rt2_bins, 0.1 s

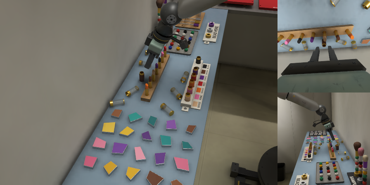R 764 152 94, 36 0 -93, 0 100 0, 30. Base. Camera 500 1000 689, 26 -72 -64, -95 -32 -3

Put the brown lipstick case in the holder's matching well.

0 135 128 119 128 124 128 177 128 128 128
